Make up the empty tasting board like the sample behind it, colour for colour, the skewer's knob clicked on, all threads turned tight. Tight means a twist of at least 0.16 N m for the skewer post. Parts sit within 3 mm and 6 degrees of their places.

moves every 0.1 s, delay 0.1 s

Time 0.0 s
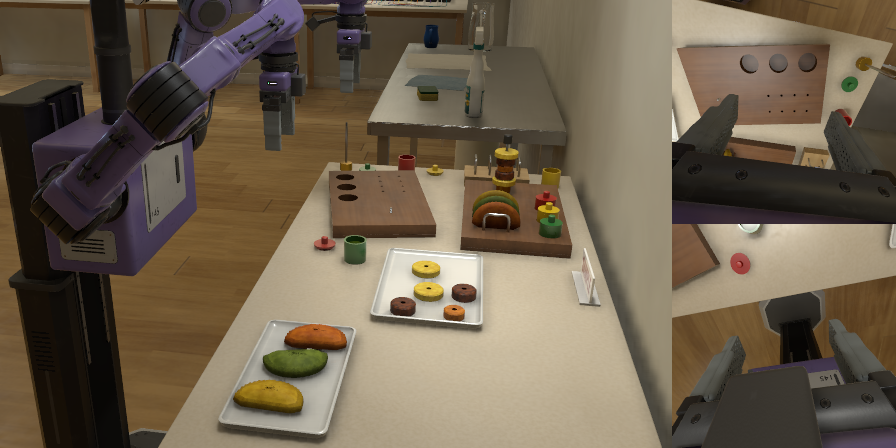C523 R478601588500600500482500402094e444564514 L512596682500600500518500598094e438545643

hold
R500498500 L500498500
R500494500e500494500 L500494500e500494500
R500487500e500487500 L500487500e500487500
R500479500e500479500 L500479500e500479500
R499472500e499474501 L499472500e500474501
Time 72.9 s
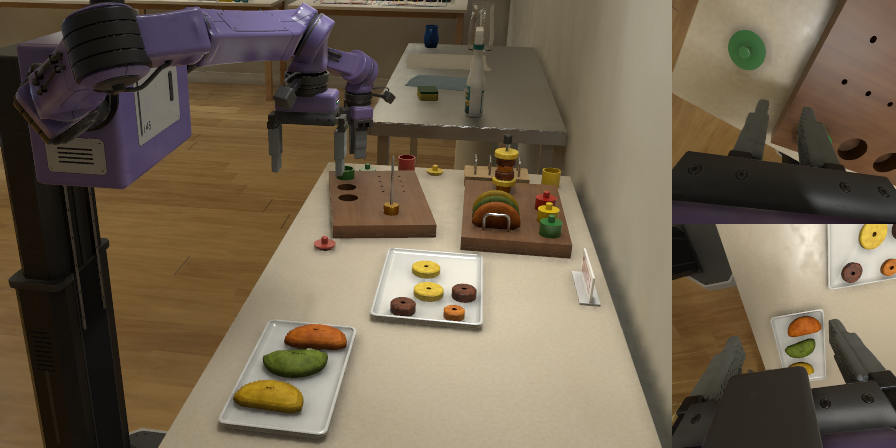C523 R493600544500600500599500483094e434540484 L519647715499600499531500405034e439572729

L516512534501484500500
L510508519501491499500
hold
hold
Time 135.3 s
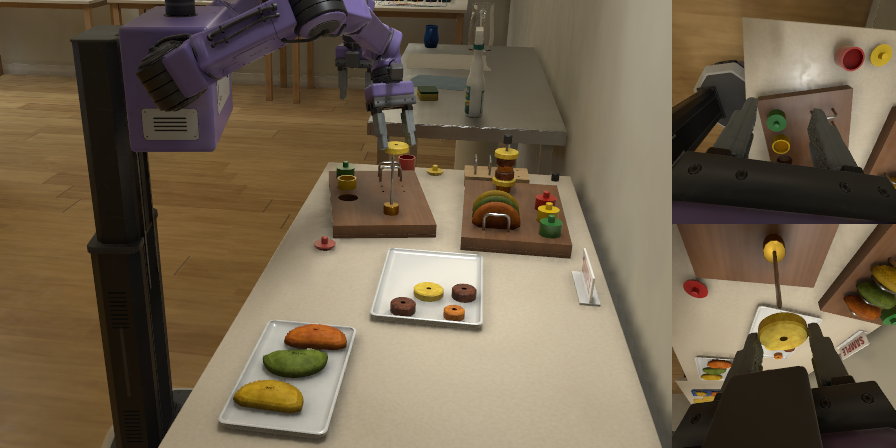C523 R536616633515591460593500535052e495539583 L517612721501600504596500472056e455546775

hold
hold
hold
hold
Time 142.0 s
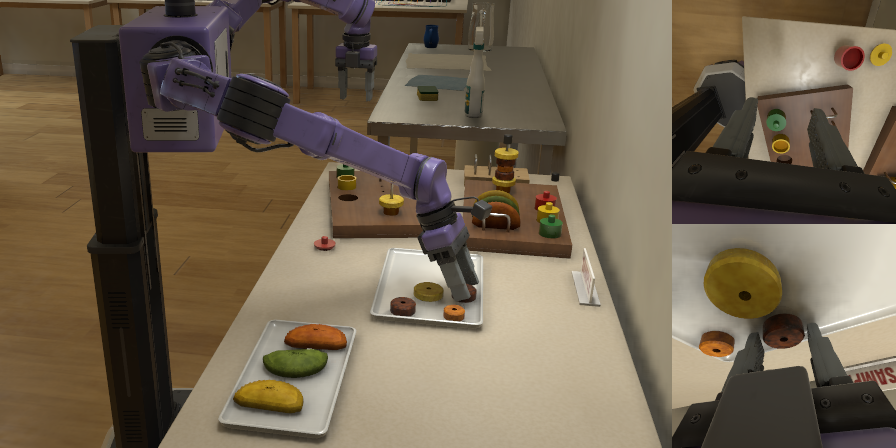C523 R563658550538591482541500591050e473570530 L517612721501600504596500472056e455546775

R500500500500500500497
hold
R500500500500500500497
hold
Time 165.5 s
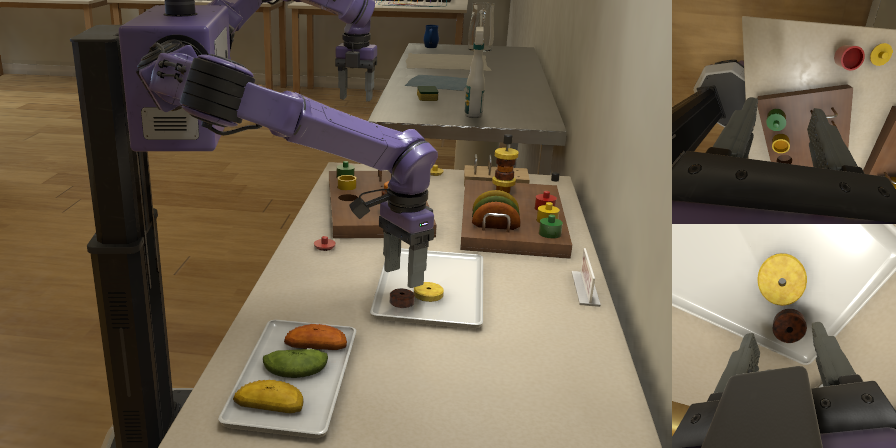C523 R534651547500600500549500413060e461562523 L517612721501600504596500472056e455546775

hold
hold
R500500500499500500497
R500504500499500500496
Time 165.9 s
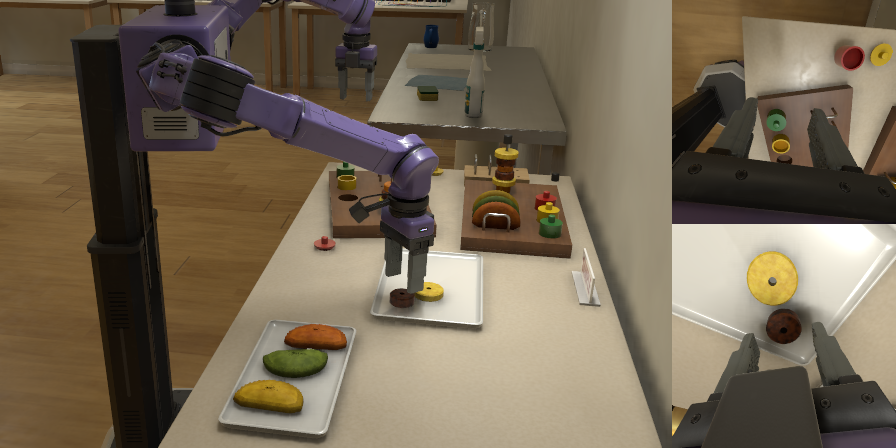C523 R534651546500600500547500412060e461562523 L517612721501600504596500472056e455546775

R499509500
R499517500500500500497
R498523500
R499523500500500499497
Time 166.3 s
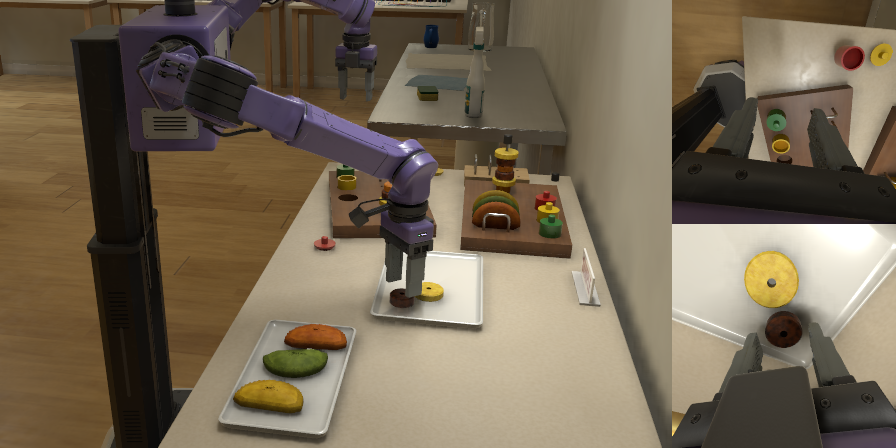C523 R534655545500600500547500412053e461563523 L517612721501600504596500472056e455546775

R499518500
R499511500500500499497
hold
R500502500500500500497
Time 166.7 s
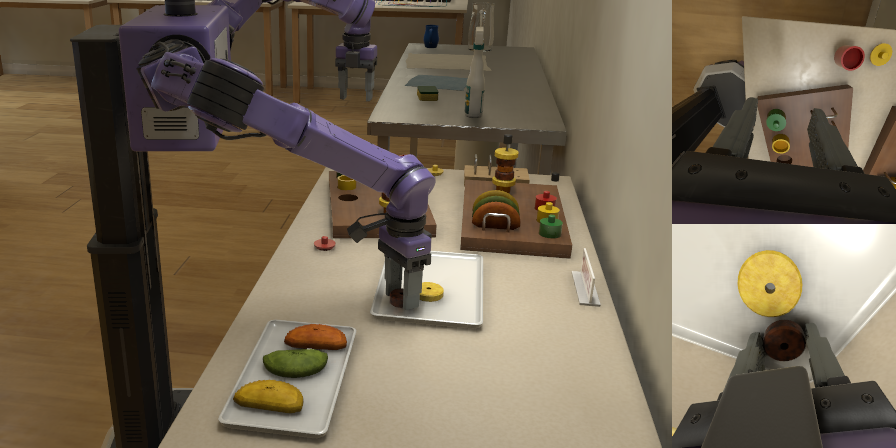C523 R533660545500600500547500412047e463564524 L517612721501600504596500472056e455546775

Re499505499
R500500500500500500497
hold
hold
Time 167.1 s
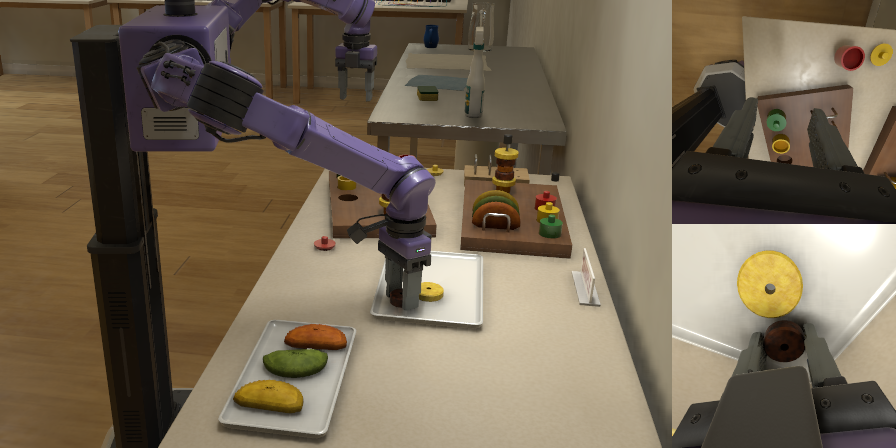C523 R533661545500600500547500412043e463565524 L517612721501600504596500472056e455546775

hold
R500495500
R500488502
R500477509
R500467520500499500500
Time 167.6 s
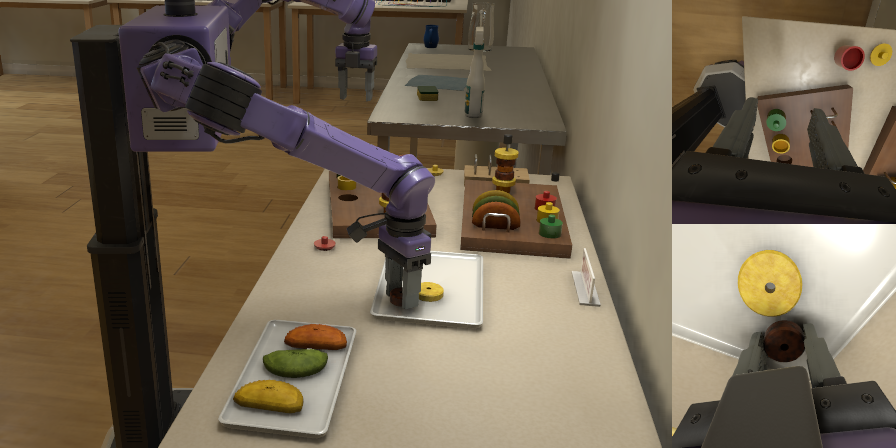C523 R533660545500600500547499412043e462565524 L517612721501600504596500472056e455546775

R500461537
R501459552500498500500
R501460563
R501461569500498501500
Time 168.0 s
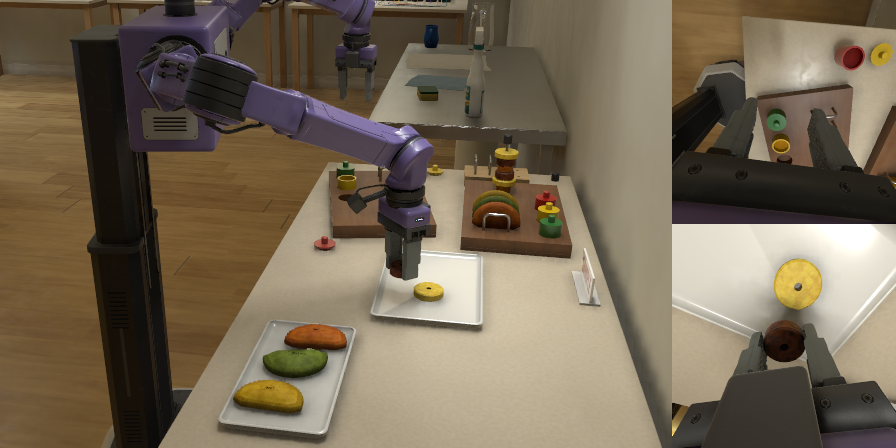C523 R533648555501600500548499412043e462561524 L517612721501600504596500472056e455546774

R500463571500498501500e526476522
R500465572500497500500e528476526
R499467573e530477531
R500469574501497500500e531475536
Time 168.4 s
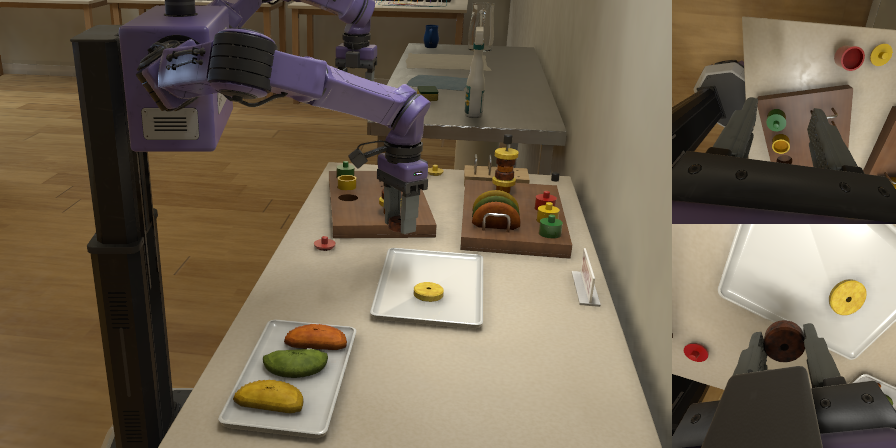C523 R534636578500600499550499413043e470553531 L517612721501600504596500472056e455546774

R500471576e531475541
R500472577501498500500e530476545
R500473577500498500500e529478549
R500474576500497500500e527481552
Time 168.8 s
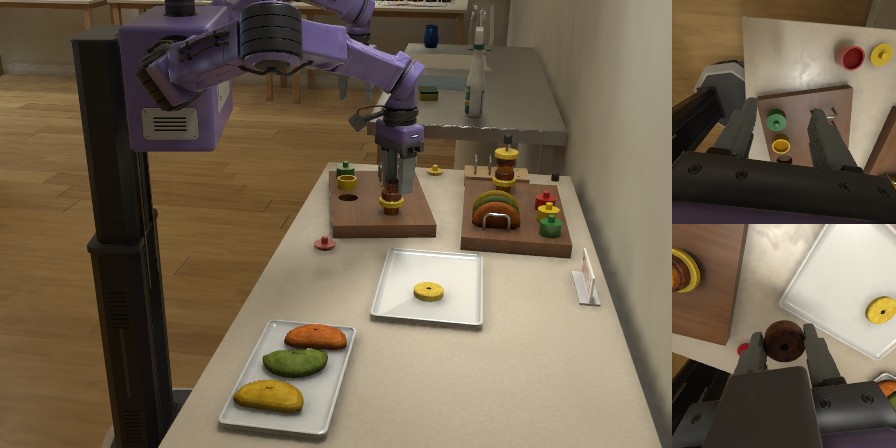C523 R534627599500600499552499414043e481544543 L517612721501600504596500472056e455546774

R500479574e525485554
R500485571501498500500e522490553
R500493558501498500500
R500499543
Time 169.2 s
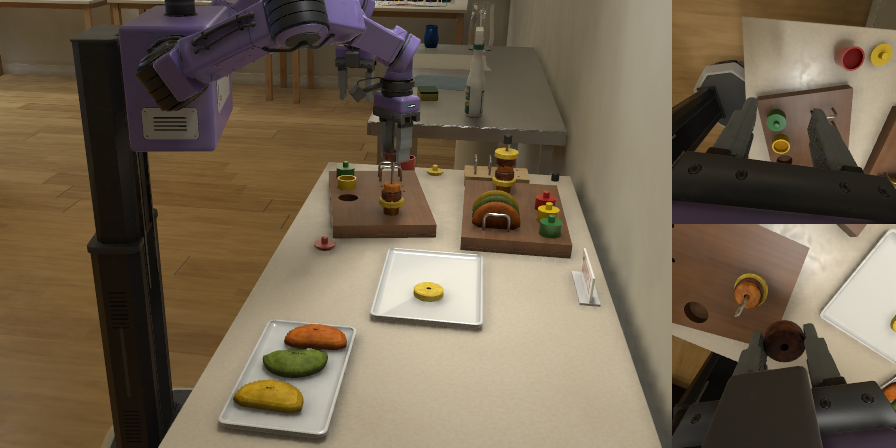C523 R534619626500600499554499416043e489539561 L517612721501600504596500472056e455546774

R500501524
R501501511
hold
hold
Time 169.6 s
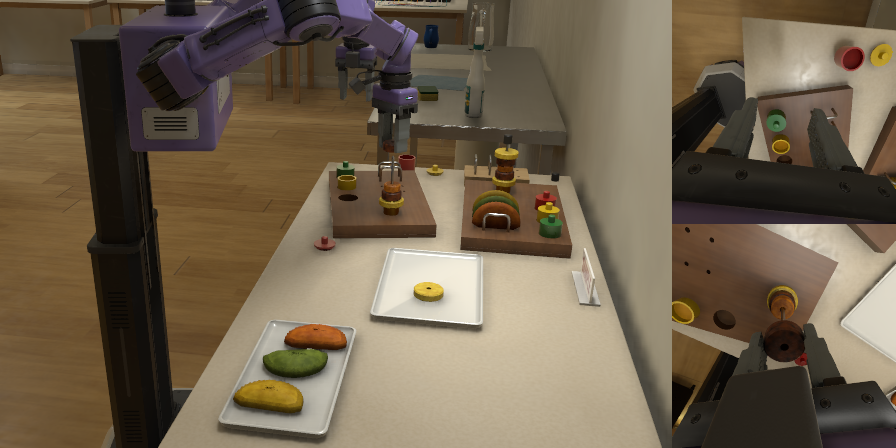C523 R534619637500600499555499417043e492538569 L517612721501600504596500472056e455546774

R500500500
hold
R500501500
R500502499
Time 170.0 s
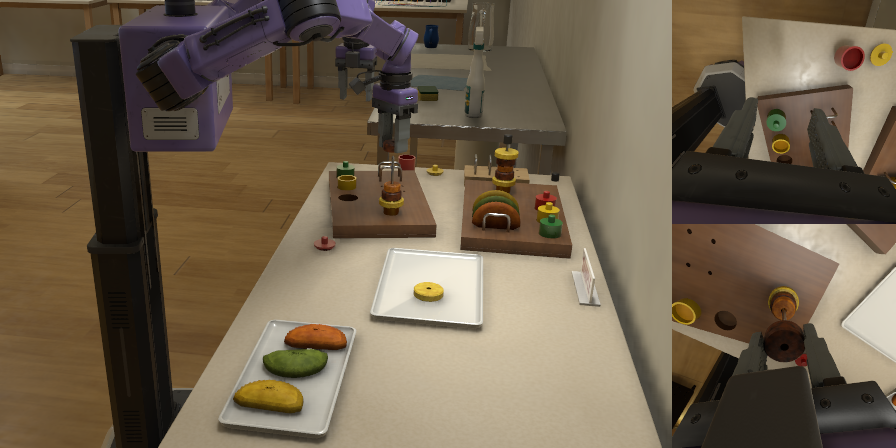C523 R535619637500600500555499417043e492538570 L517612721501600504596500472056e455546775

R500505499
R500508499
R500513500
R500518500
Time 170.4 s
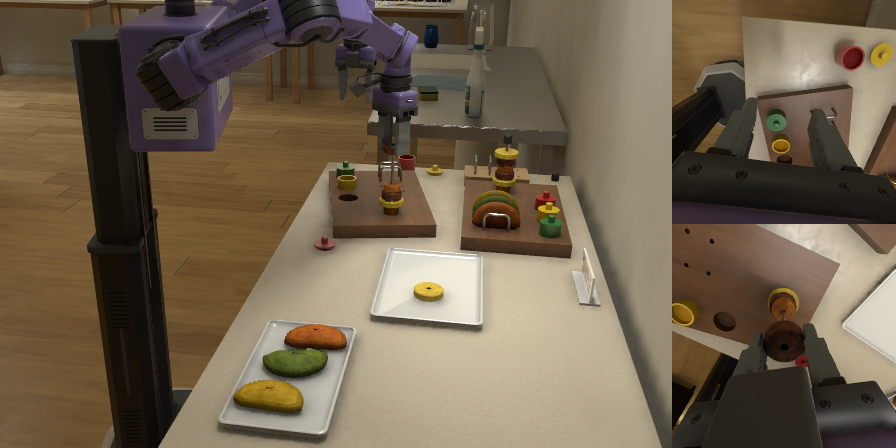C523 R535621637500600500555500417043e493539570 L517612721501600504596500472056e455546775

R500524500e506513501
R500531500e508517501
R500535499
R500533500
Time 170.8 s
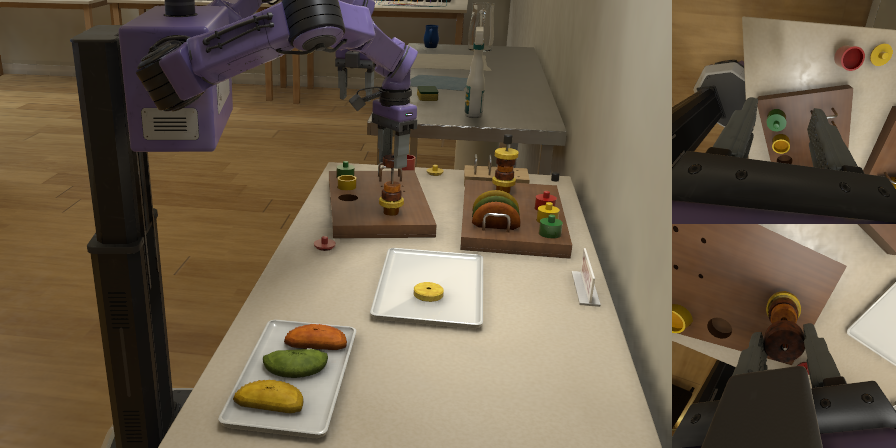C523 R535629637500600499555499417043e494542570 L517612721501600504596500472056e455546775

R500526500
R499517500
R499509500
hold
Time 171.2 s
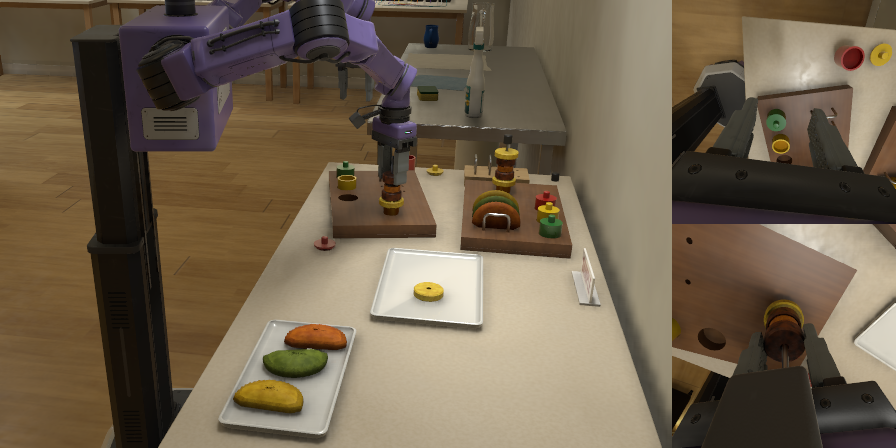C523 R535637637500600500555499417043e496546571 L517612721501600504596500472056e455546775

hold
hold
R500500500500500500514
hold
hold
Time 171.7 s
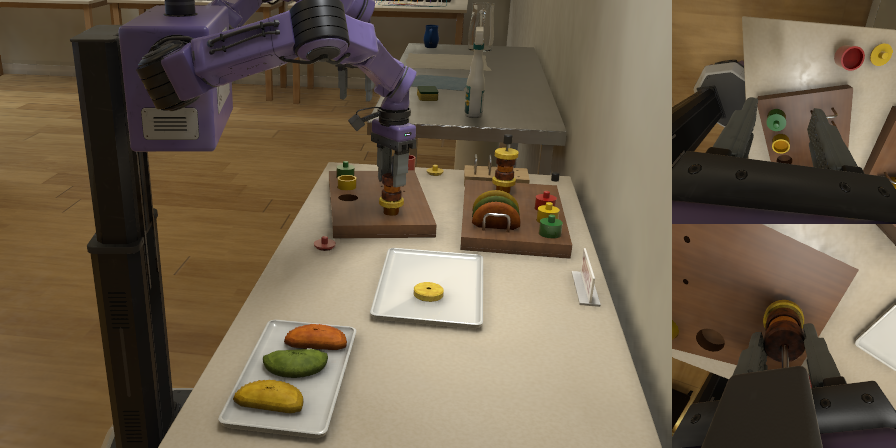C523 R535638637500600500555499417054e497547571 L517612721501600504596500472056e455546775

hold
R500498500
R500491500
R500480500
R500464500e492484494
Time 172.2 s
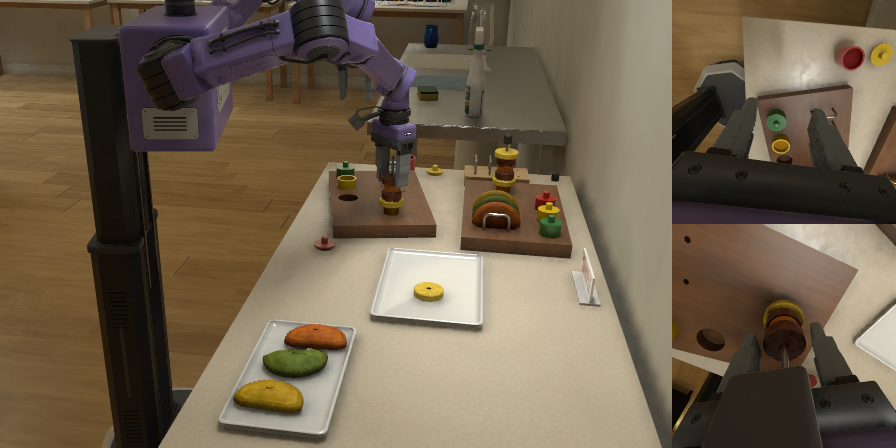C523 R535637637500600499555499417057e496546571 L517612721501600504596500472056e455546775

R500450500e489479493
R500450500e489480494
R501459493
R506480458
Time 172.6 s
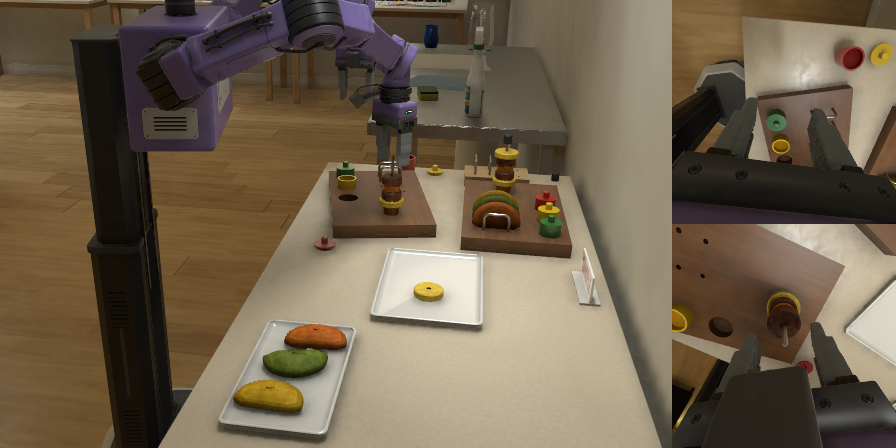C523 R535624637501600500555499417057e494541570 L517612721501600504596500472056e455546775

R511498420500500500514e477506442
R513516402e474518431
R512526405e475524438
R510532415e478526451
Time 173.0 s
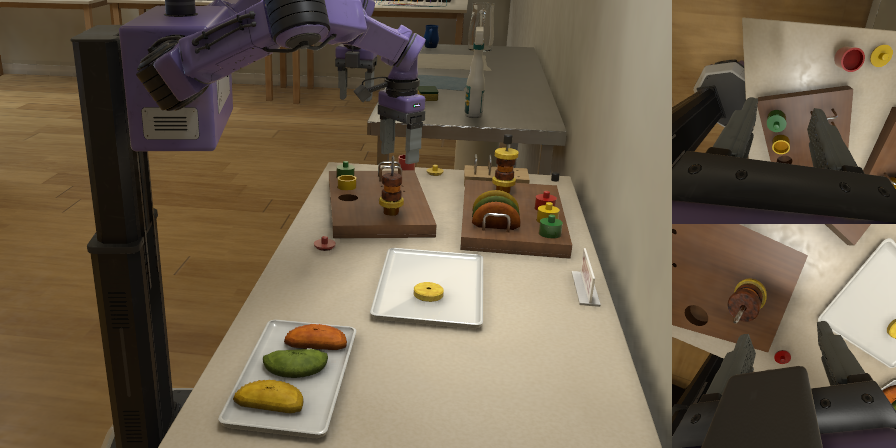C523 R538620619501600500555499417071e487541555 L517612721501600504596500472056e455546775

R510533422e479526459
R510535426e479526464
R510536426e480526469
R510538425e482526474
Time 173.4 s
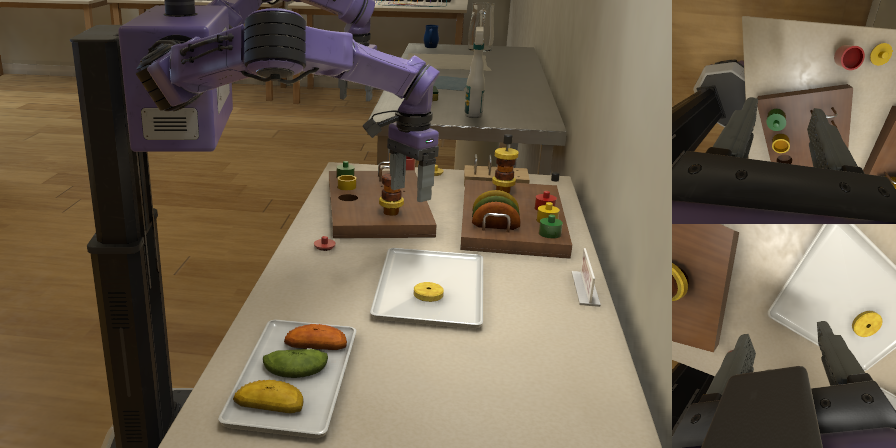C523 R541630592501600500555500417071e480549540 L517612721501600504596500472056e455546775

R509540425e484526478
R509541428e487524483
R508539434500500500500e492523488
R507533447e494518492
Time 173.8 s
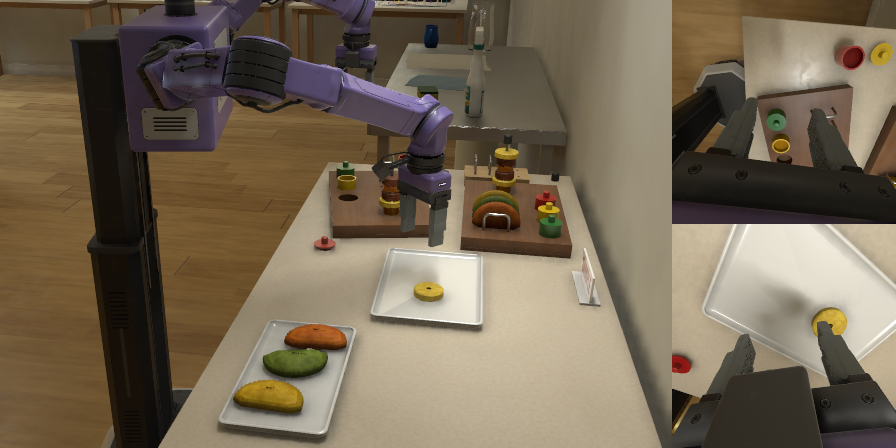C523 R544643568500600500555500417071e474557532 L517612721501600504596500472056e455546775

R505524460e497514495
R503514477
hold
R500502497
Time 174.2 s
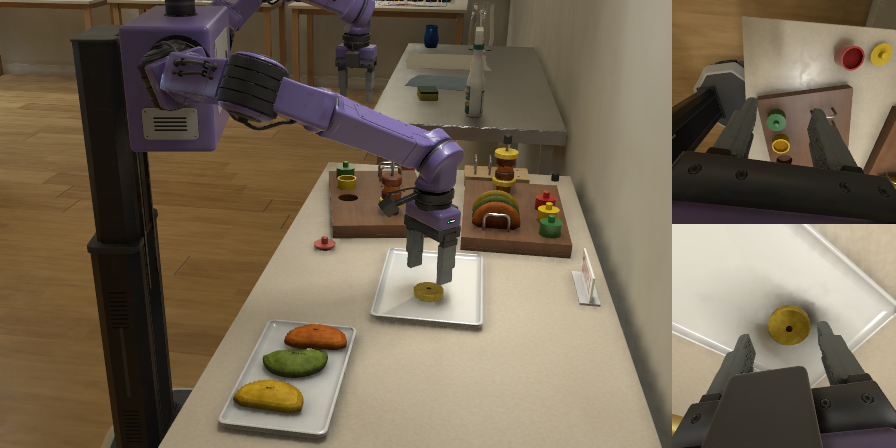C523 R546651554500600501555501417071e473562530 L517612721501600504596500472056e455546775

hold
hold
hold
R500504500500500500497
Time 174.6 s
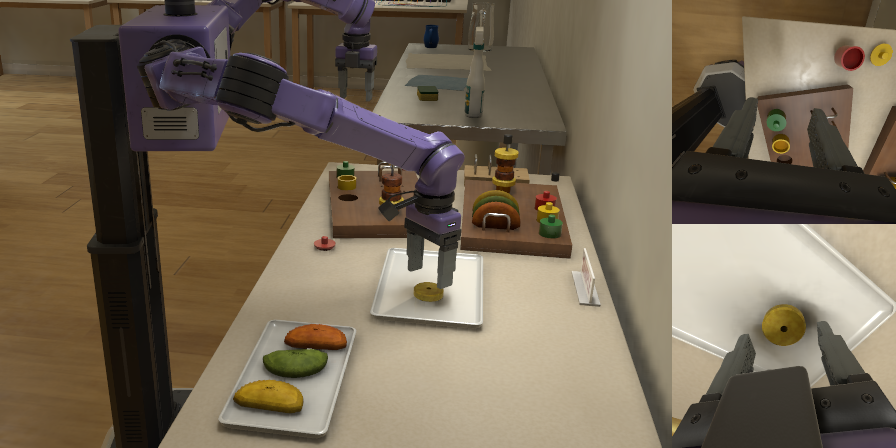C523 R546652552500600500555500417071e473563530 L517612721501600504596500472056e455546775

R500508500500500500496
R500516500500500500497
R500521500
R500521500500500500497
